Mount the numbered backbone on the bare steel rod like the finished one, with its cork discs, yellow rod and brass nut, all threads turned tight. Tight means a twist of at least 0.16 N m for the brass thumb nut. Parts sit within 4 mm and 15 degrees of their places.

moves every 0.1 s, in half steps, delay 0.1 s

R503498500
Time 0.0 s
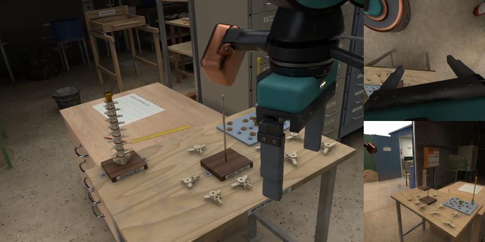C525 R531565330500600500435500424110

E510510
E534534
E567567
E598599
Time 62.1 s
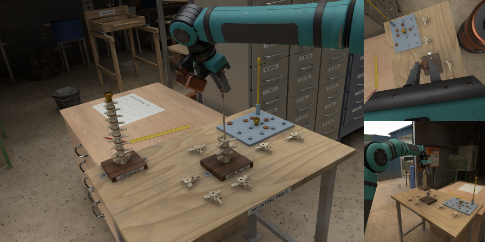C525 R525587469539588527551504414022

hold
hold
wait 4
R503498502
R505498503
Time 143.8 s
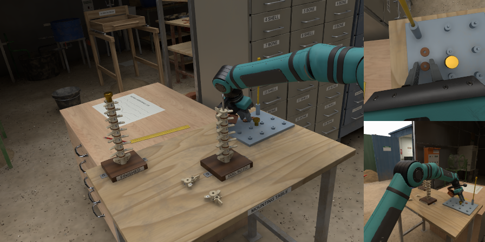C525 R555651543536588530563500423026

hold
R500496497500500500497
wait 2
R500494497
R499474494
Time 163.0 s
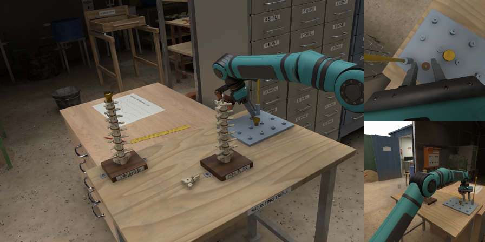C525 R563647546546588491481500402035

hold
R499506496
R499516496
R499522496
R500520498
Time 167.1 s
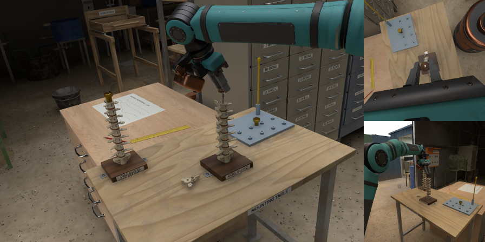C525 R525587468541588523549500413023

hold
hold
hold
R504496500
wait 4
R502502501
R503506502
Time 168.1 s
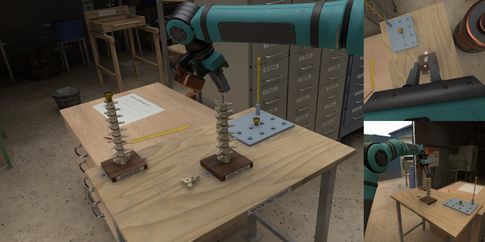C525 R525587468541588523549500413023

R504510500
R503512499
R503512499
R503510499
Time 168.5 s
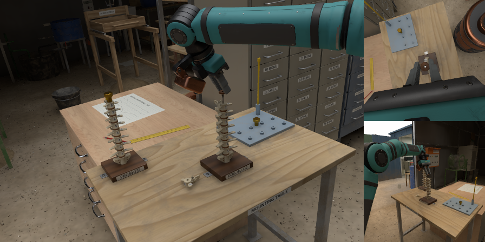C525 R525589468541588523549500413023

R503506499
hold
hold
hold
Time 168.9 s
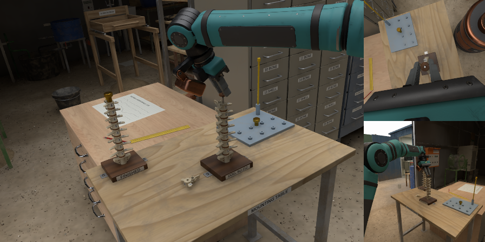C525 R525590468541588523549500413023

R503510499500500500496
R503524499
R503532499
R502530501
R502520501
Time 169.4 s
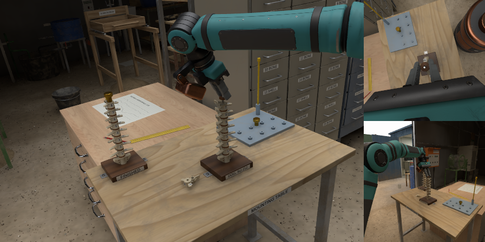C525 R525594468541588523549500413023

R503508499
hold
R501498498500500500496
hold
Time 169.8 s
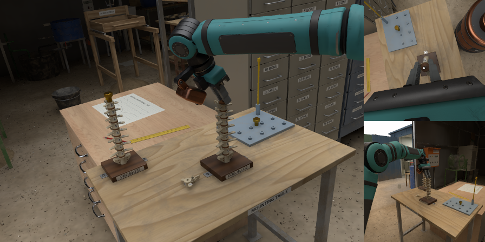C525 R525597468541588523549500413022

hold
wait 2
R503498499499500502511
hold
hold
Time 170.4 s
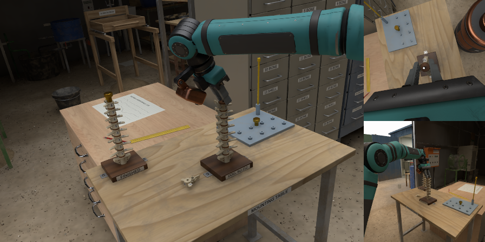C525 R525597468541588523549500413033

R503496499
R497488496501502503500
R490474492500508504500
R473470483497522510500
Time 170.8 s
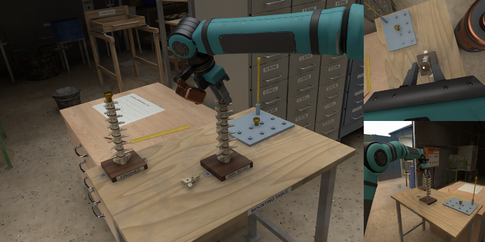C525 R525596468541589522548500412033

R449478473492538519500
R429508463489554526496
R416544456491562531500
R416582456494564532500
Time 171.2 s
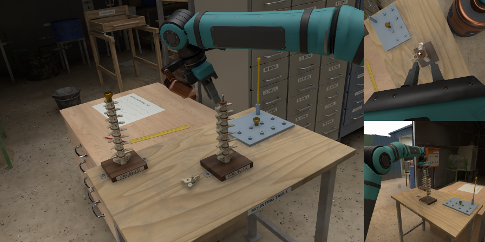C525 R515594463534593510526501404029

R421610458495560530500
R426628463499556526500
R425634464501554526500
R428636466503554526500
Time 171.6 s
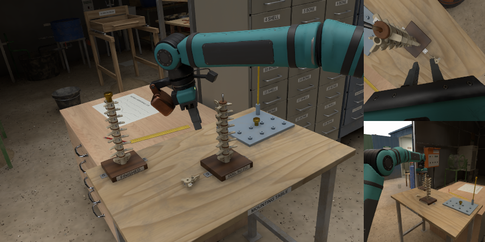C525 R502613456520598499491500400029

R435638468505550526500
R446632475507544523500
R457618481506538519500
R467594486505528513500
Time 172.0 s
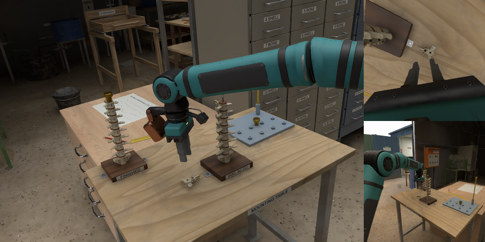C525 R490637451506600498463500407029

R479568492504520509500
R488542493
hold
R499504498501502502500
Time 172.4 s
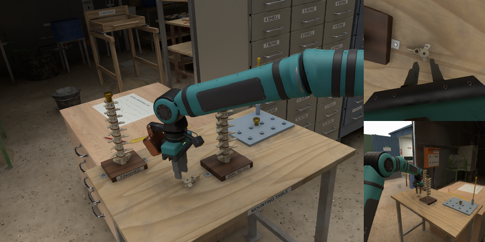C525 R486648450501600500452500412029

hold
hold
hold
R503510501
R503522501
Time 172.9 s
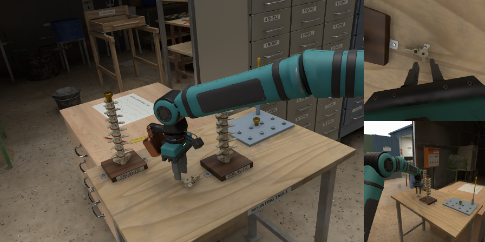C525 R486649450500600500452500412029

R503528501
R501524502
R503514501
R503506501501500502471
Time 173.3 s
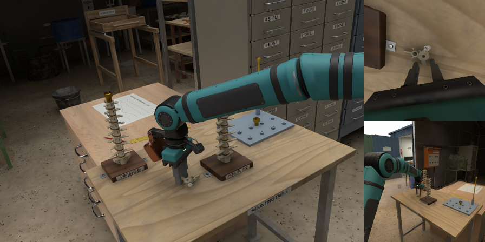C525 R486654450500600500452500412029

hold
hold
hold
R502494499
R503476501500498500500
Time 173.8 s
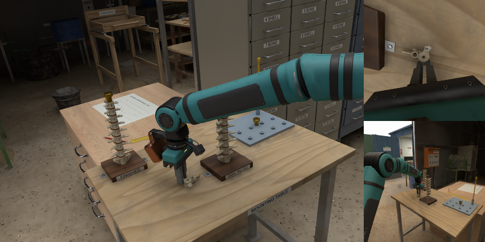C525 R486654450500600500452500412010

R506452503500492500500
R515420506500480500500
R522394507500466500500
R528374506500452500500
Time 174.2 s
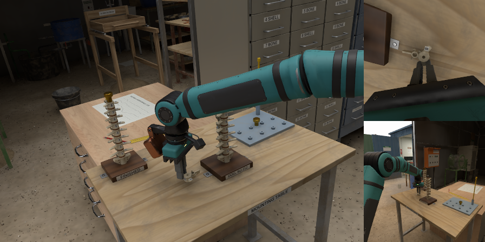C525 R487648450500600500456500410010

R533364506499442498500
R539360508499432498500
R544358512500426500500
R546360512500424500500
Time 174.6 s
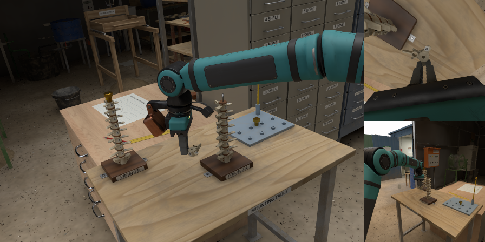C525 R493623452500600500493500400010

R548362513500422500500
R557374516500420498500
R567390523498416498500
R577410529498418499500
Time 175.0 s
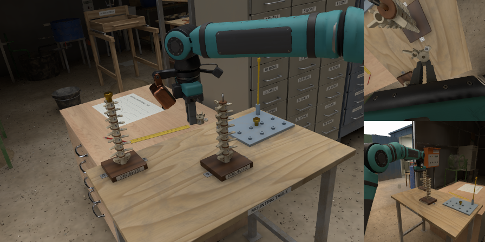C525 R500603454500600501533501406010

R580430533500422500500
R575448531500432500500
R565464529500444500500
R548480521500460500500
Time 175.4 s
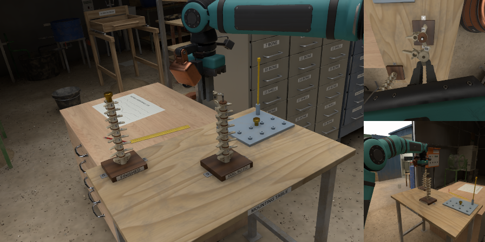C525 R513589459500600500572500431010

R533490515500472500500
R519496506
hold
R504498500
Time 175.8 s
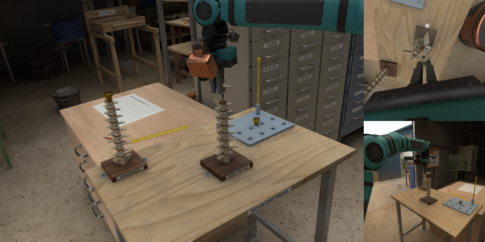C525 R519587462500600500585500447010

hold
hold
R502500499503498498500
R502504499507498496500
R501510497
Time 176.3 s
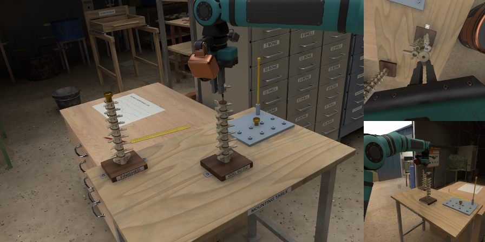C525 R520588462501600501585500448010

R502512499
R501512497
R501510497
R501506497
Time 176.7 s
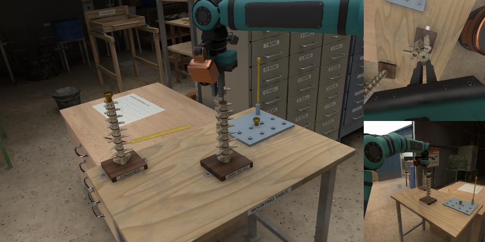C525 R519590462502600503585500448010

hold
hold
hold
R502508499498500501500
R502518499
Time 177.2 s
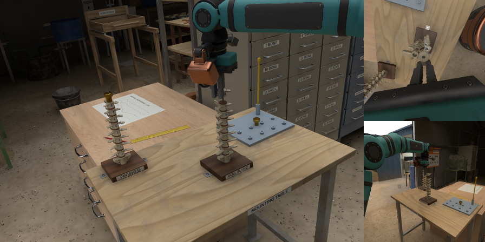C525 R519591462502600503585500448010

R503524501497500502500
R503522501495500503500
R503514501
hold
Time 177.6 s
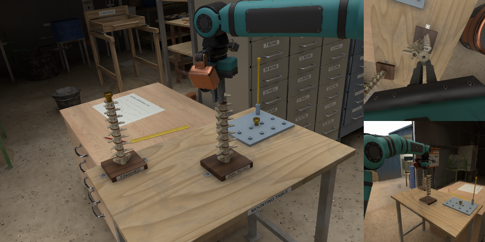C525 R519595462500600501585500448010

hold
hold
R502498499500500500516
hold
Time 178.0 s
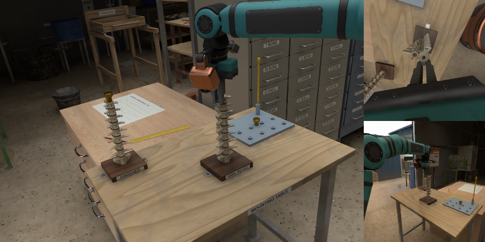C525 R519595462500600500585500448012

hold
hold
R503484501
R504462502
R517440520503496498500
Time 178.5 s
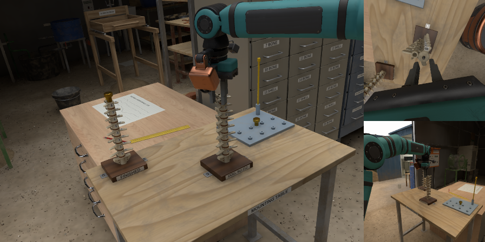C525 R519595462500600500585500448026

R535428549507492496500
R555432584512486493500
R570446612515484494500
R574468628517482493508
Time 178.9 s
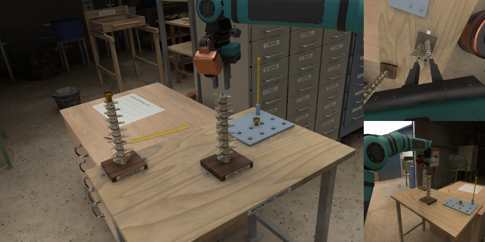C525 R525583472503600505588500453026

R575488637516482492500
R577500640518482491500
R577506641518482492500
R577506641519480494500
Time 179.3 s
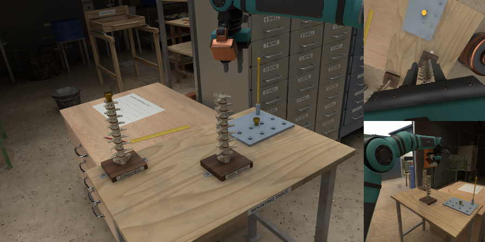C525 R536581493505599513592500461034

R576508640519480495500
R575510641519480493500
R575514642519482494500
R572516642519482495500
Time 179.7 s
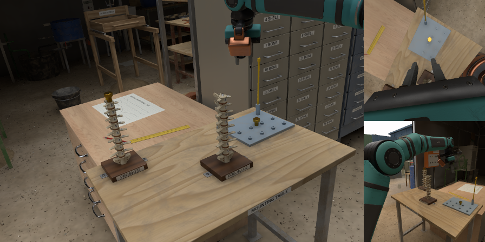C525 R549583517506597524596500473034

R573512640520482497500
R569506632520482497500
R563500620518484496500
R549500597516486497500
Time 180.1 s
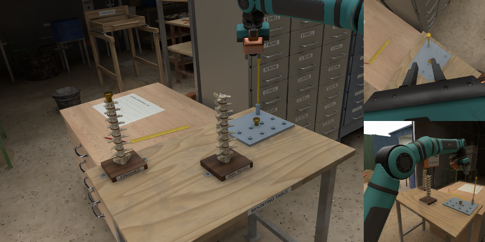C525 R562585542505594534599500483034

R536502569512490498500
R521500540508494499500
hold
R502498504
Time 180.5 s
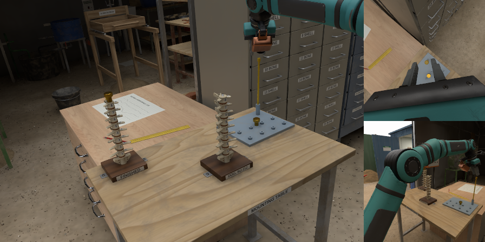C525 R569586556504591541599500490034

hold
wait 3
R497496494
hold
hold
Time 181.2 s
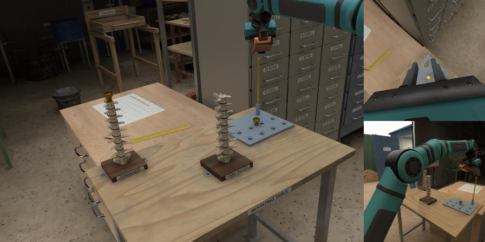C525 R569586557504591542600500490034

hold
hold
R504508498500500502500
R508520497500500504500
R508530497
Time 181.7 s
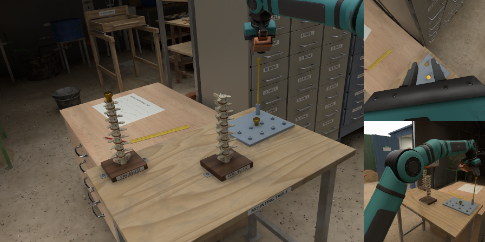C525 R569586556504591542600500490034

R504528496
R500520496
R500508496500500500466
hold
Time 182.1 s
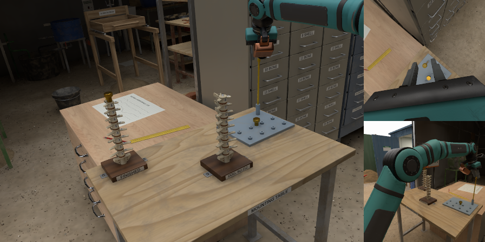C525 R570592556503591542600502490034

hold
hold
R500492498
R502472498
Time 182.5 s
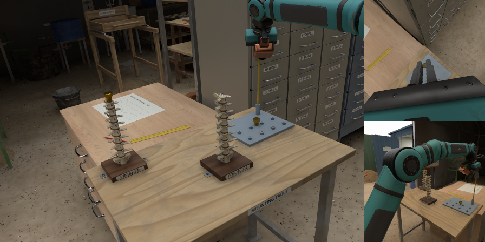C525 R570592556503591542600502490010

R502448498
R502426498
R499416494
R487422475500494500500
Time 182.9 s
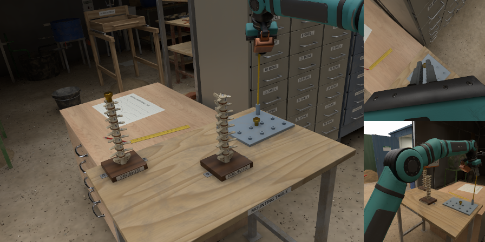C525 R570583556502591542599502490010

R473428448500490500500
R455428420500484500500
R443424400500480500500
R439420393500478500500
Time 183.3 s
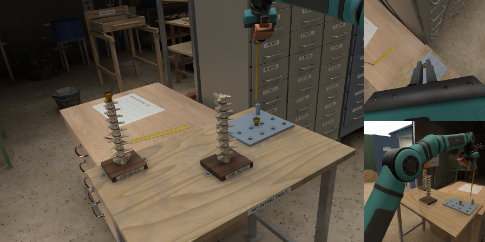C525 R565571548500591541600502497010

R436418389500478500500
R438416391500478500500
R437414393500478500500
R435414392500478500500
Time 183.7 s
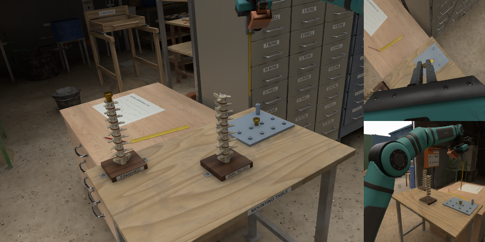C525 R554557529495591541600501510010

R432416392500478500500
R432422389500478498500
R431424386500478498500
R431430383500476500500
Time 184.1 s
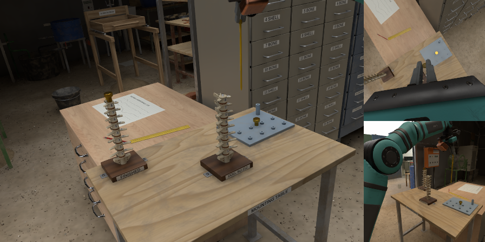C525 R544545513491591541598501521010

R431436380502474500500
R432446376502474501500
R433452377500474500500
R438460387500476500500
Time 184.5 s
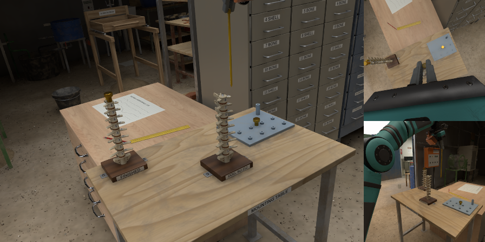C525 R532534493485591540594500535010

R448468402499480502500
R461480427499484502500
R474490449
R487498473500494500500
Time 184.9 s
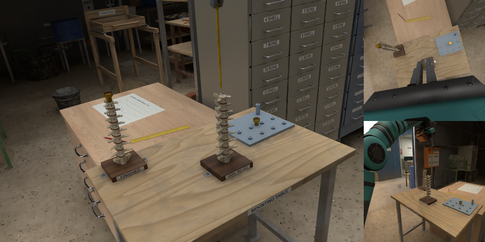C525 R522528475480591538588500547010

hold
hold
hold
R503496499
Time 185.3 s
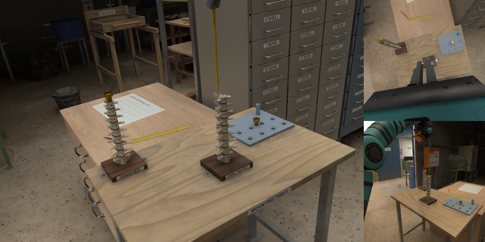C525 R520528472479591537587500549010

hold
R503500499
R503506499
R503510499
R504514497
R504516497
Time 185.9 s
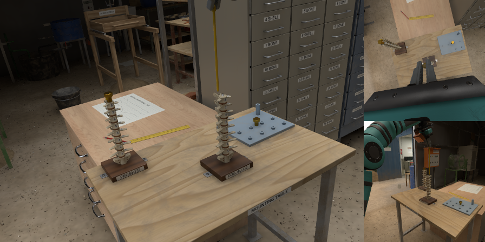C525 R520530472479591537587500549010

R504518497
R503520499
R503524499
R501534498
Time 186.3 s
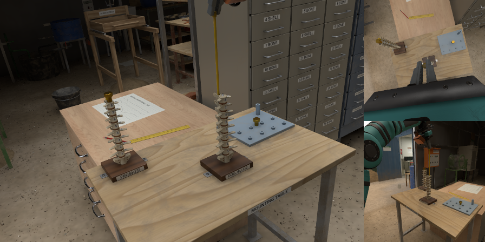C525 R520534472479591537587500549010

R501550498
R502566497
R503574499
R503578499
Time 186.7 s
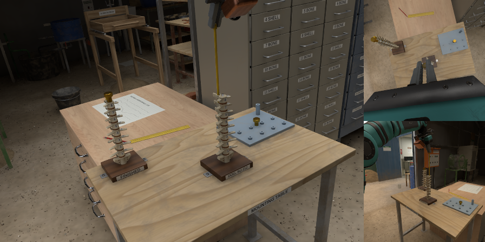C525 R520545472479591537587500549010

R503578499
R502576497
R502578497
R501578498
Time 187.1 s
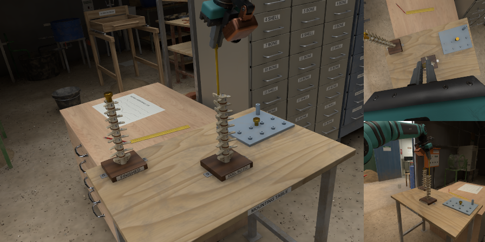C525 R520557472479590537587500549010

R501578498
R501576498
R501578498
R503578499
